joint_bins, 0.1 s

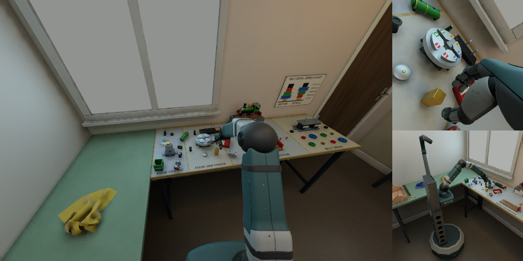R joints 2 38 92 14 -14, 703 -12 92, -1 -14 -99, 99 16 -3, 44, tips 15 17 124, 24 77 125, 6 77 125. Torso joints 618. Base. Camera 27 171 744, 80 -2 -61, -3 -100 0

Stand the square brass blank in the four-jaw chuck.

127 129 128 127 127 119 128 128 128 128 128 128 128 128 128 128 128 128 128
